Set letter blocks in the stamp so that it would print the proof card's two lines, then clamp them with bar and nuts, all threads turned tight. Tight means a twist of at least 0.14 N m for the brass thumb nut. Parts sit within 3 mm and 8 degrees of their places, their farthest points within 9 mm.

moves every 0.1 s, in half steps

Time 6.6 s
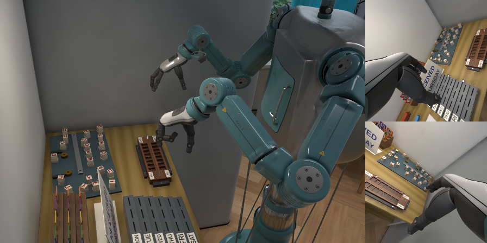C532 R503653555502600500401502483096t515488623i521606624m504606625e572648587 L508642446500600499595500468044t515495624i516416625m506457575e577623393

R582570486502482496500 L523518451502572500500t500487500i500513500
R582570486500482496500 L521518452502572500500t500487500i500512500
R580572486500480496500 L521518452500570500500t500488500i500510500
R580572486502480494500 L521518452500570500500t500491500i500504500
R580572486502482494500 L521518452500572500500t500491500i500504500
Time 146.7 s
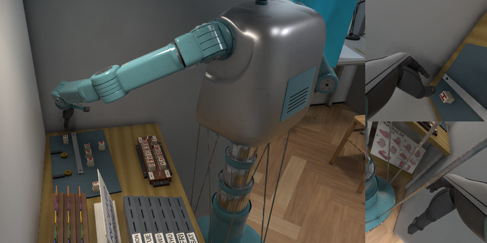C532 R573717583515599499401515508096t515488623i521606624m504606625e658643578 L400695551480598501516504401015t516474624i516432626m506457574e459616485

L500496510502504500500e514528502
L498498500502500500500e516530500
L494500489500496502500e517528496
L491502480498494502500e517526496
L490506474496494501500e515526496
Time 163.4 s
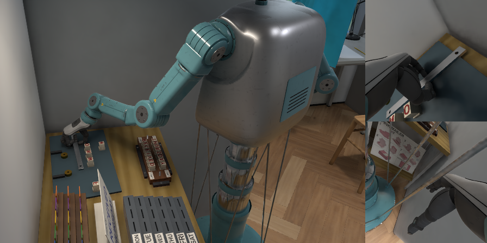C532 R573717583515599499401515508096t515488623i521606624m504606625e658643578 L410715536500600500594500535009t518470607i518438608m507455562e488648499

L503500494t499506501i499493500m500501502
L504498486t499503499i499495499m500501506
L507498481500498500500
L510500477500496500500m500500506
L509502481m500500506
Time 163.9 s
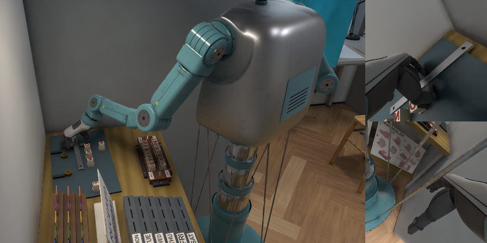C532 R573717583515599499401515508096t515488623i521606624m504606625e658643578 L412714532500600500593500537015t517474606i517432607m507456569e490650495

L506504485500498500500m500500505
Lm500500504
hold
hold
L500498500t501495500i501505500
hold
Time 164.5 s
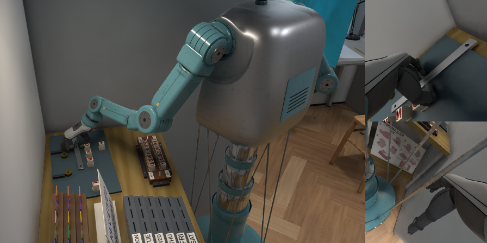C532 R573717583515599499401515508096t515488623i521606624m504606625e658643578 L412715531500600500593500537012t517472606i518434607m507456574e491650494

hold
Li500505500
Lt500503500i500504500
Li500505500
Lt500500499i500501499
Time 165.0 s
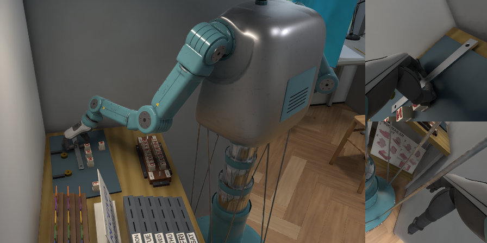C532 R573717583515599499401515508096t515488623i521606624m504606625e658643578 L412715531500600500593500537009t518472606i518441608m507456574e491650494

Lt500496499i500502498m500500498
L500496500t500493498i501504497m500500497
L500492500
L500488500t500494498i501507498m500500497e495498491
L500482500t500494497i501507497m500500497
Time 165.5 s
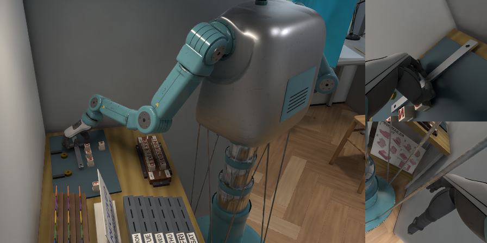C532 R573717583515599499401515508096t515488623i521606624m504606625e658643578 L412713531500600500593500537006t518469606i518440608m507456570e491650493

L500458498t500493497i501508497m500500497
L502434500m500500497
L502432500
L504446499m500500497
L523468497
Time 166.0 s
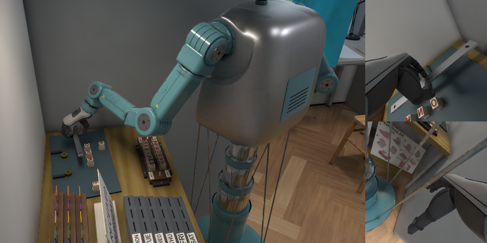C532 R573717583515599499401515508096t515488623i521606624m504606625e658643578 L413698530500600500593500537005t518468607i518440608m507456566e490650489

L545486495500502500500m500500497
L570496492
L584500491500504500500
L593502490m500499499e555514456
L595502490500504498500
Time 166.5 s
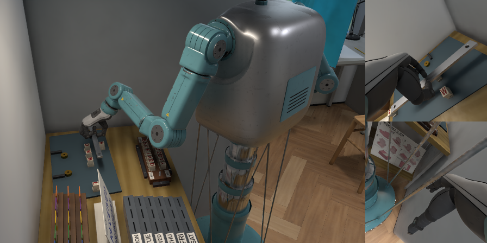C532 R573717583515599499401515508096t515488623i521606624m504606625e658643578 L434698528499600500594501535006t518468607i518440608m507456563e502654480

L595500490500504498500
L595500490500504498500
L593500490498504500500
L593500490
L595502490500504500500
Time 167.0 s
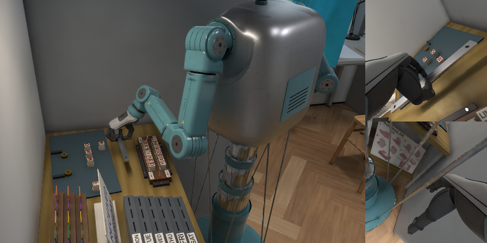C532 R573717583515599499401515508096t515488623i521606624m504606625e658643578 L459698525499600500595501531006t518468607i518440608m507455563e519655471

L595500490e556492464
L593500488500504498500
L591502487
L586508491500504500500
L578512492
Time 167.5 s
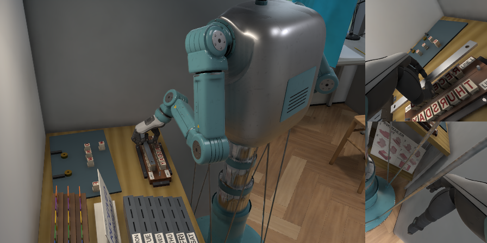C532 R573717583515599499401515508096t515488623i521606624m504606625e658643578 L483699522499600500596501528006t518468607i518440608m507455563e534652462

L554514494
L529512498
L510508500498502498500
hold
L500500500
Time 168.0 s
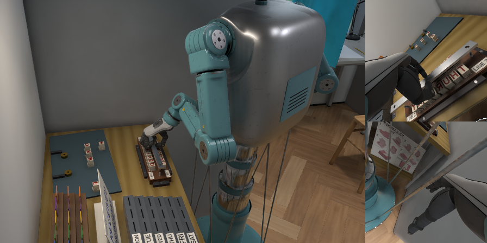C532 R573717583515599499401515508096t515488623i521606624m504606625e658643578 L489701522500600500596500527006t518468607i518440608m507455563e539651460

hold
hold
hold
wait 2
L500498502
hold
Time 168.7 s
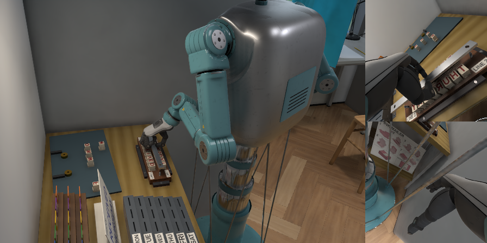C532 R573717583515599499401515508096t515488623i521606624m504606625e658643578 L489701522500600500596500527006t518468607i518440608m507455563e539651460

hold
L500500500
L500502500
L500506500
L500508500
L500510500500502500500
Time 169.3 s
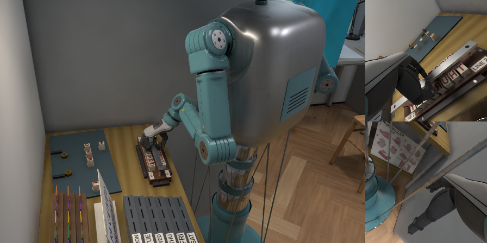C532 R573717583515599499401515508096t515488623i521606624m504606625e658643578 L489702522500600500596500527006t518468607i518440608m507455563e539651460

L500508500
L500506500
hold
hold
L500500500
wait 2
L500500498
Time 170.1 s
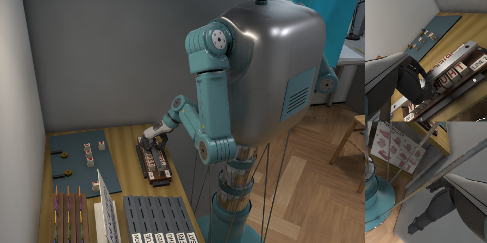C532 R573717583515599499401515508096t515488623i521606624m504606625e658643578 L489703522500600500597500526006t518468607i518440608m507455563e539651460

L500502498498500502500e492500497
L500504500
L500506500
L500506500
L500506500
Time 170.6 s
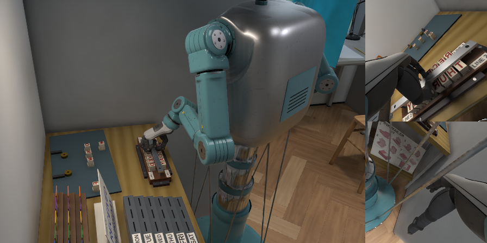C532 R573717583515599499401515508096t515488623i521606624m504606625e658643578 L489705522499600499597501526006t518468607i518440608m507455563e538651460

L500504500
hold
hold
Lt500495498i501507497
L500502500t500498499i500502499
Lt500501500i500499500
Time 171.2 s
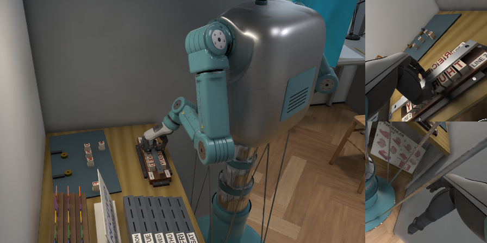C532 R573717583515599499401515508096t515488623i521606624m504606625e658643578 L489705522499600499597501526006t518468607i518440609m507455563e538651460

Lt500502500i500498500
Lt500503500i500497500
Lt500505501i499494500m500501502
Lt500504500i499493499m500501505
Lm500502507
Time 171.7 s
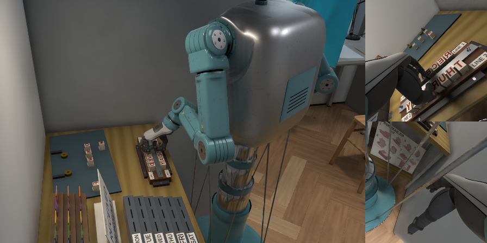C532 R573717583515599499401515508096t515488623i521606624m504606625e658643578 L489705522499600499597501526013t518473607i517434608m507456565e538651460

L500494500i500498500m500501507
L500484500m500500506
L500468498502500498500
L500458498m500499503
L500464500
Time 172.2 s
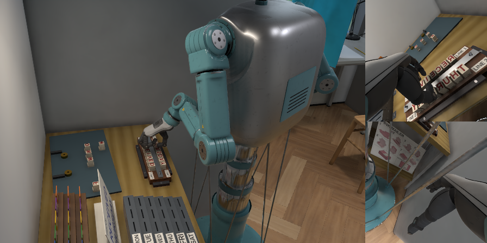C532 R573717583515599499401515508096t515488623i521606624m504606625e658643578 L489699522500600500597500526015t518474607i517432608m507456573e539650459

L502476500
hold
L500498500
hold
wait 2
Lt500502504i499496506
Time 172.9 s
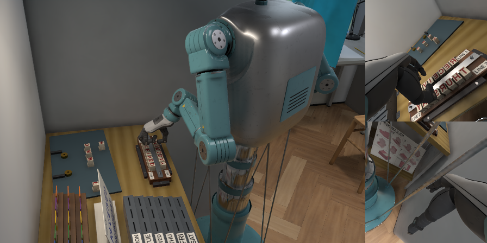C532 R573717583515599499401515508096t515488623i521606624m504606625e658643578 L489696522500600500597500526015t518474607i517432608m507456574e539650459

Lt500512513i497485515
Lt499526517i497471516
Lt498533512i499468509
Lt499526504
Lt498514500i501490499
